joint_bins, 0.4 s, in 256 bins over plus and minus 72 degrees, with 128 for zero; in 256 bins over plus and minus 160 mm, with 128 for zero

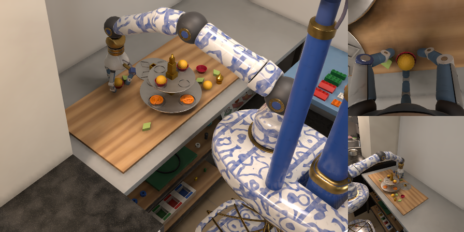R joints -13 66 1 52 0 62 -46, 668 147 27, 0 1 -100, 50 86 1, 55, tips 0 -36 146, 31 18 147, -30 18 146. Torso joints 530. Base. Camera -419 944 1188, 50 -51 -71, -69 -72 4

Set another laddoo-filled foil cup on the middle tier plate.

128 128 128 128 128 128 128 81 128 132 128 124 126 128 131 126 128 128 128 128 128
